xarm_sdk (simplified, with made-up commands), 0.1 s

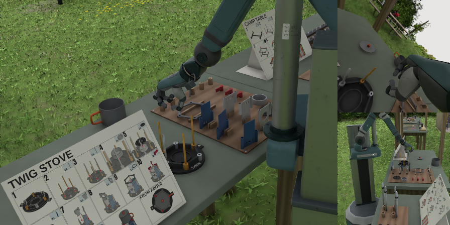R 112 540 142, 1 10 -100, 13 99 10, 6, tips 18 32 106, 18 62 108, 7 44 74. Base. Camera -865 66 737, 78 38 -49, 39 -92 -10
arm.set_servo_cartesian([112.0, 540.1, 142.3, 174.3, -0.3, 172.5])
arm.set_gripper_position(51)
arm.move_thumb(17.9, 31.9, 106.2)
arm.move_index(17.8, 61.7, 108.1)
arm.move_middle(6.5, 43.8, 73.8)
base.move(0.0, 0.0, 0.0)

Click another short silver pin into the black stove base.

arm.set_servo_cartesian([166.8, 548.5, 139.1, 174.1, 0.2, 167.5])
arm.set_gripper_position(54)
arm.move_thumb(17.9, 31.8, 106.3)
arm.move_index(17.4, 61.6, 108.1)
arm.move_middle(6.5, 44.2, 73.2)
base.move(0.1, 0.0, 0.0)
